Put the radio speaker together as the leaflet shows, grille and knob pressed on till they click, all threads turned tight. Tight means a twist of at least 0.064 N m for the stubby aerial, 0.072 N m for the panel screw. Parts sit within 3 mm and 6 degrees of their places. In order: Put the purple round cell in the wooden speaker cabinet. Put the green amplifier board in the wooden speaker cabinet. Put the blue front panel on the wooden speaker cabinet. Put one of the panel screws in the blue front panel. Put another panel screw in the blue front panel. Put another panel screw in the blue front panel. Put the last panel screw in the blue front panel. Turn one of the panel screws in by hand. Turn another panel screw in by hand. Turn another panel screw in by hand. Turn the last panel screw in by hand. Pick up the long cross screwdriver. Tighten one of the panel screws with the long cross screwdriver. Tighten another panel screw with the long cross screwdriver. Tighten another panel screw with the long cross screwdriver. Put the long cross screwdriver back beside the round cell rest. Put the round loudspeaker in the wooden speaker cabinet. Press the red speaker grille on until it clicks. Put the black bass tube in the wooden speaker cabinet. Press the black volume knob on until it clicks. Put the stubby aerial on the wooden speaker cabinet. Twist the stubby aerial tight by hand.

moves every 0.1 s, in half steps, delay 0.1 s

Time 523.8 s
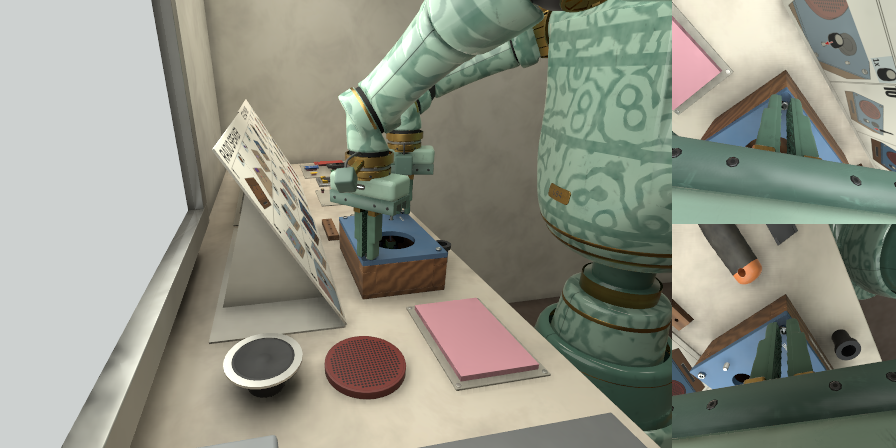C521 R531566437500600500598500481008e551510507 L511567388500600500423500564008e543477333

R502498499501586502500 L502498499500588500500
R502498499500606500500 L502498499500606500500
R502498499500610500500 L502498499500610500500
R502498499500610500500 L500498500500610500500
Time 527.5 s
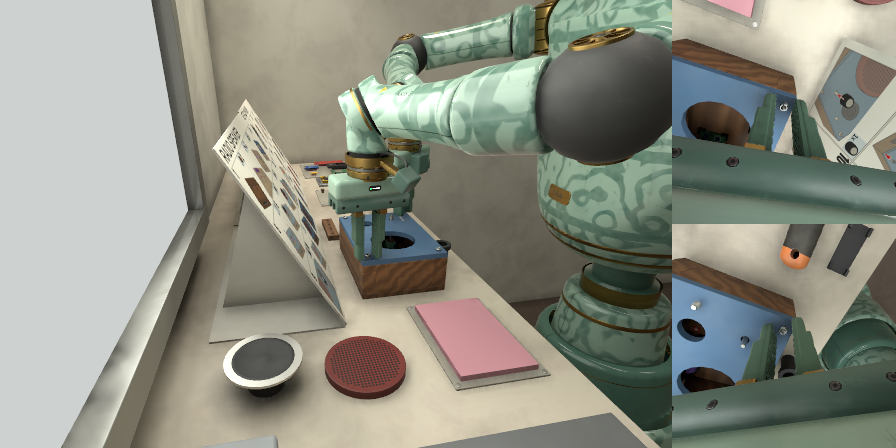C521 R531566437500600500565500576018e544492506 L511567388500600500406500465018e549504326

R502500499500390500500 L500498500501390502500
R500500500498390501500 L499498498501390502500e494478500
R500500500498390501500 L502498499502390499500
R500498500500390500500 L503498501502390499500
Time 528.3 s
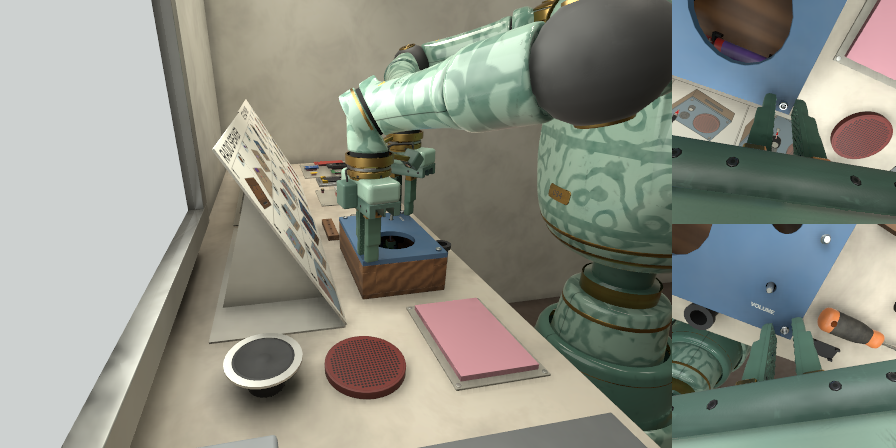C521 R531567437501600500420500560018e546497506 L511567388500600500542500409018e547497327

R500500500500390500500 L500500500502390499500
R500500500501390502500 L500500500500390500500
R500498500499390503500 L503498501500390500500e494474507
R500498500498390501500 L503498501500390500500
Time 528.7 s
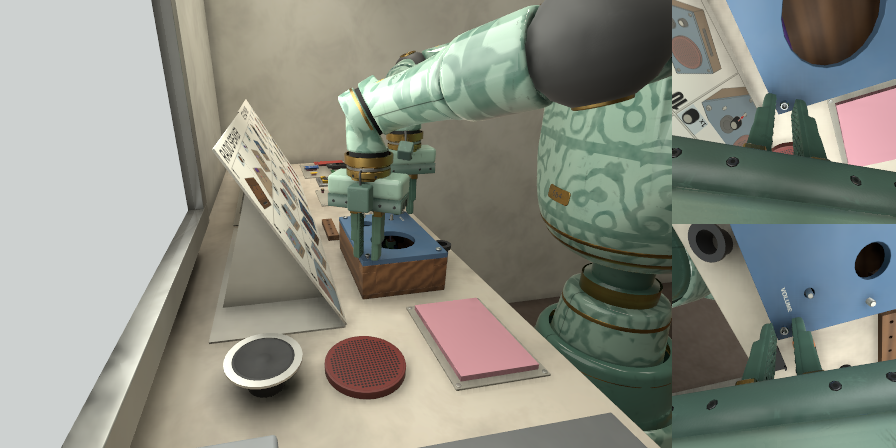C521 R531566437500600500404500471018e547501507 L511567388500600500598500480018e545492328

R502500499500390500500 L500498500500390500500
R502500499500390500500 L500500500502390499500
R500498500498390501500 L502498499502390499500
R500498500498390501500 L502496499501390502500
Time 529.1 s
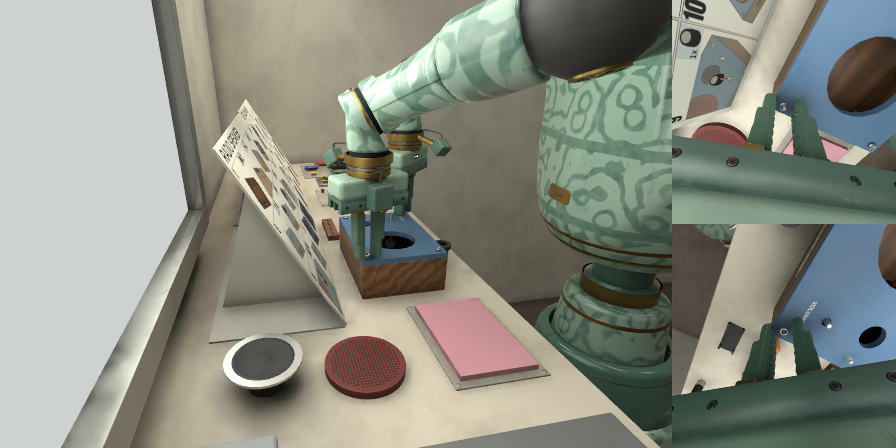C521 R531566437500600501448501415018e548503507 L511567388500600500587500550018e545489328

R500498500498388501500 L500498500500390500500
R502500499498390501500 L500500500502390499500
R500500500501390502500e508520499 L501500502502390499500
R500498500501390502500 L503498501500390500500
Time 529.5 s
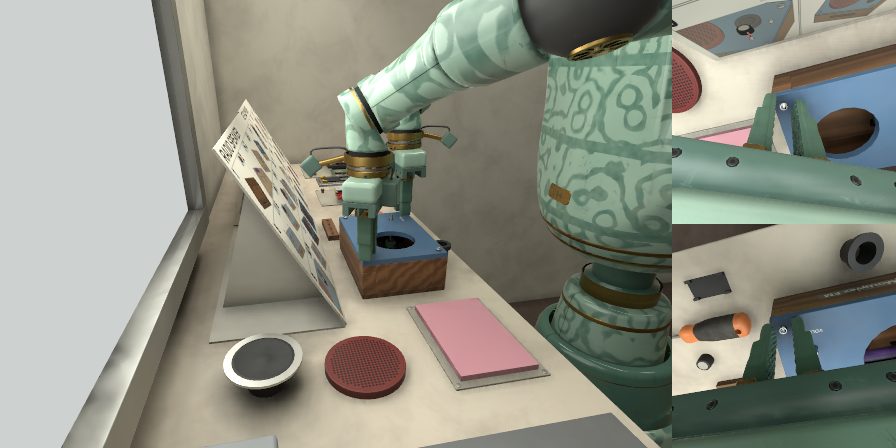C521 R531566437500600500528500404018e549506507 L511567388500600500521500598018e544485329

R502500499500398500500 L502498499500396500500e496472510
R502500499498436501500 L500498500500436500500
L500498500500478500500
R500498500500496500500
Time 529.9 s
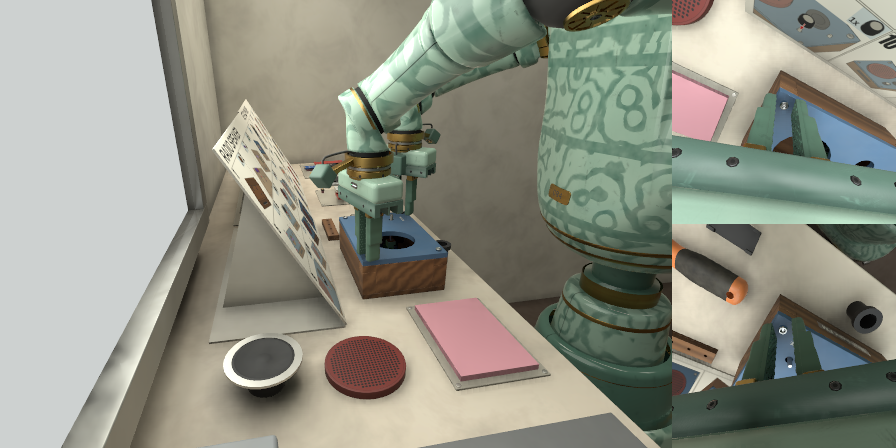C521 R531566437500600500582500443018e550510507 L511567388500600500454500589018e543480332

hold
hold
R500500500500502500482 L500500500500500500482
hold
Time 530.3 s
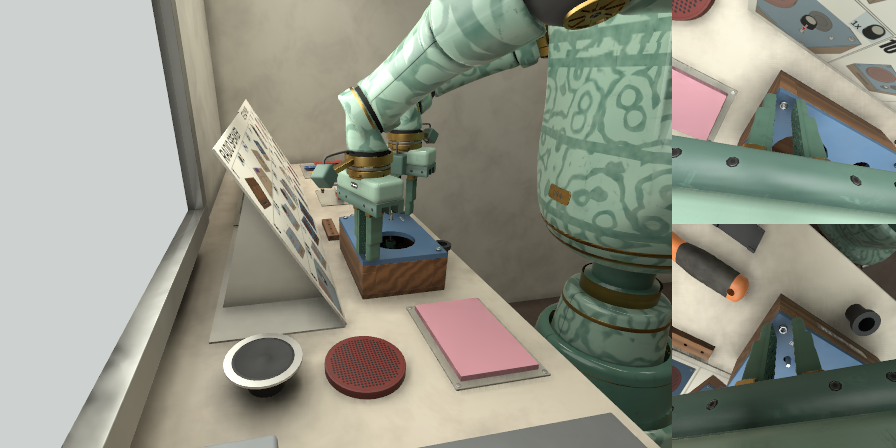C521 R531566437500600500583500445017e550510507 L511567388500600500453500588015e543480331

R502498499
hold
R502498499500508500500 L503500501500508500500
R502498499500546500500 L503500501500546500500
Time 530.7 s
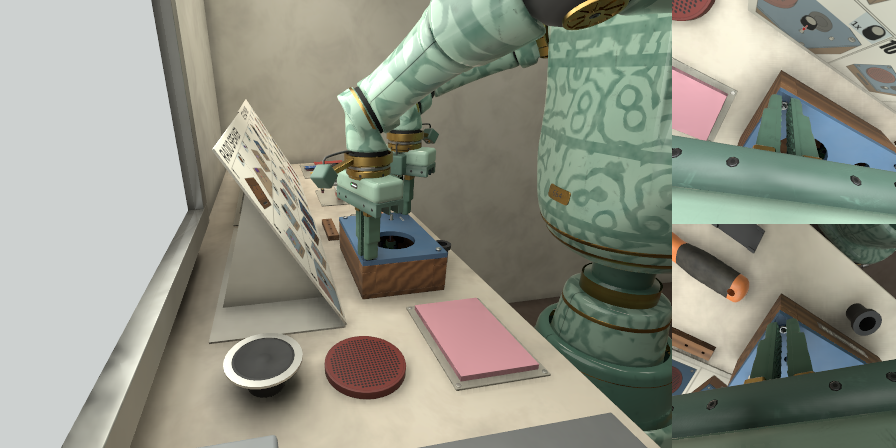C521 R530566437500600500582500443008e550509507 L511567388500600500455500589008e543480331

R502498499500586500500 L503500501500588500500
R502498499500606500500 L503500501500608500500
R502498499500610500500 L503500501500610500500
R502498499500610500500 L503500501500610500500
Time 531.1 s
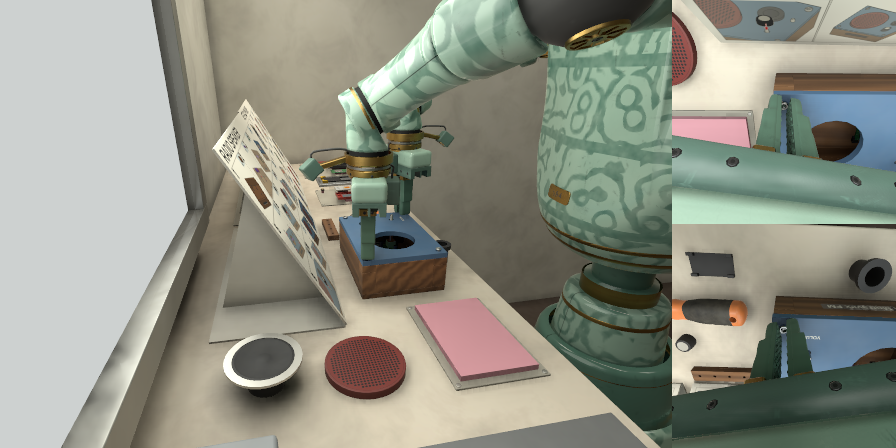C521 R530566437499600500533500406008e550507507 L511567388500600500516500599008e544484330

R502498499499610498500 L502500499500612500500
R504498498499610498500 L502500499500612500500
R504498498502612499500 L502500499498610501500
R504498498502610499500 L500500500498610501500
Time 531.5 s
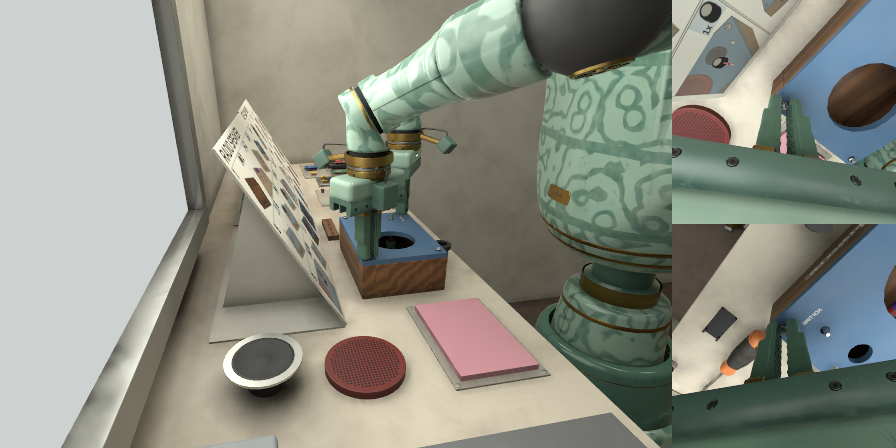C521 R530566437500600500452500412008e548504507 L511567388500600500584500555008e545489328

R502500499500610500500e497492499 L500500500500610500500
R501500497500610500500 L500500500500610500500
R501500497499610498500 L500500500498610501500
R501500497499610498500 L502500499498610501500
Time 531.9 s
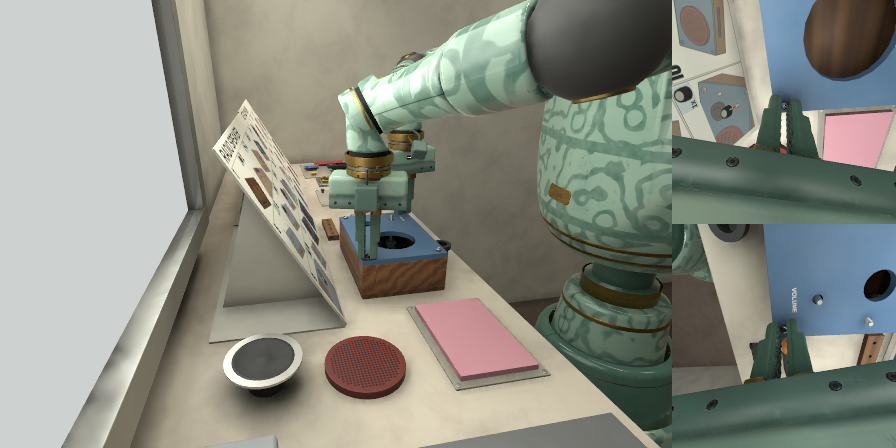C521 R531566437500600500401500486008e547500507 L511567388500600500594500465008e546494327

R501500497500610500500 L500500500500610500500e502510499
R501500497502610499500 L500500500500610500500
R501500497500610500500 L500500500498610501500
R499500498500610500500 L500500500498610501500
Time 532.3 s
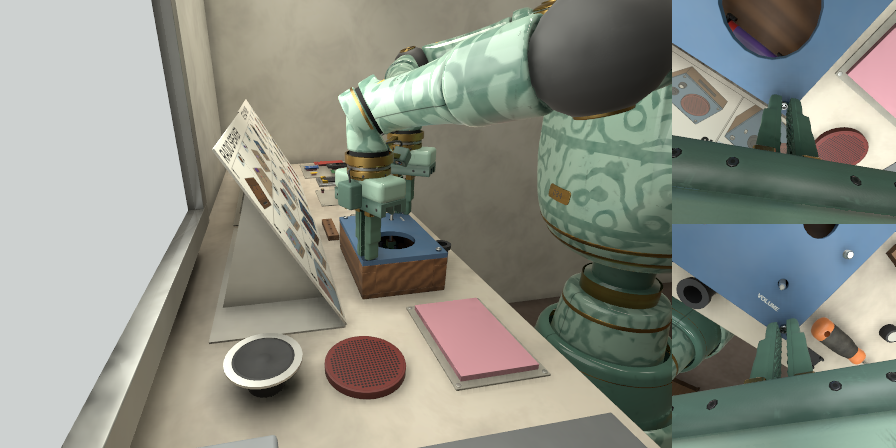C521 R531566437500600501417500555008e546498506 L511567388500600500547500412008e546496327

R499500498500610500500 L500500500500610500500
R499500498500612500500 L500500500500610500500
R499500498500610500500 L500500500500610500500
R499500498502610499500e497492497 L500500500500610500500
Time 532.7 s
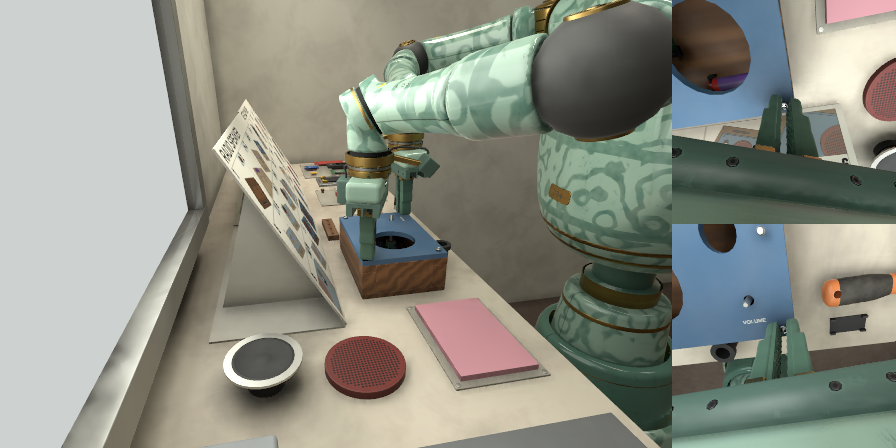C521 R531566437500600500485500599008e545495506 L511567388500600500467500406008e547500327

R500500500502610499500 L500500500498610501500
R500500500501610502500 L500500500498610501500
R500500500501602502500 L500500500500602500500
R500500500502564499500 L500500500500564500500
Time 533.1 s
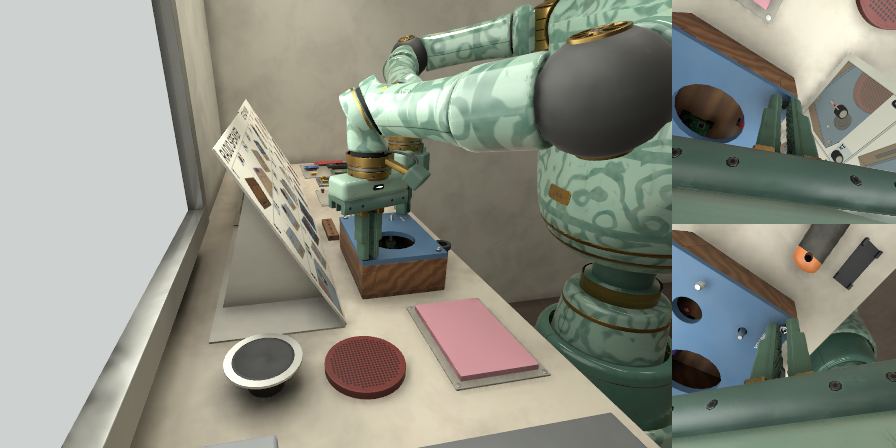C521 R531566437500600500562500578008e544492506 L511567388500600500408500460008e548503327

R500500500502524499500 L502500499500524500500
R500500500500504500500
hold
hold
hold
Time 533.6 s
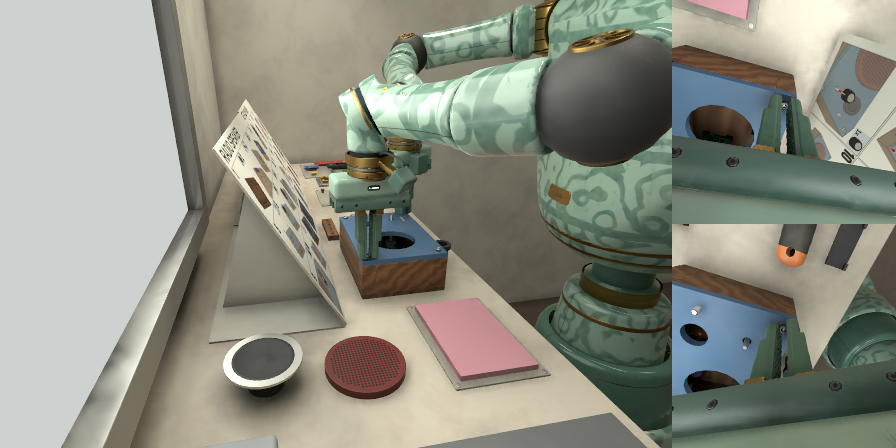C521 R531566437500600500576500565008e544491505 L511567388500600501402500479008e549505326

R501500502500500500510 L500500500500500500511
hold
R500498500
hold
